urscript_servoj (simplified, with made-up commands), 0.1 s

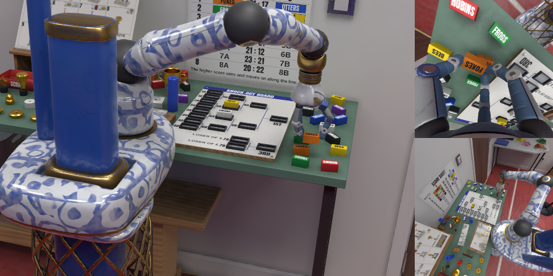R joints -73 -63 -110 99 -65 68 -110, 286 -429 69, 0 -1 -100, -5 100 -1, 31, tips 0 -48 147, 8 7 146, -8 7 146. Torso joints 583. Base. Camera -1269 -551 764, 88 22 -43, 26 -96 4
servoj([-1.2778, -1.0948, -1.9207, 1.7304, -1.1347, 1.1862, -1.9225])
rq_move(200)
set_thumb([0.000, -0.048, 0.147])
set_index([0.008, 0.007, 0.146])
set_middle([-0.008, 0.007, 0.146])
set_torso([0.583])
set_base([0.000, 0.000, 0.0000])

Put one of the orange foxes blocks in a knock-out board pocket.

servoj([-1.2354, -1.0173, -1.8815, 1.9621, -1.1297, 1.1149, -1.7367])
rq_move(227)
set_thumb([0.000, -0.039, 0.146])
set_index([0.008, 0.002, 0.145])
set_middle([-0.008, 0.002, 0.145])
set_base([0.000, 0.000, -0.0001])
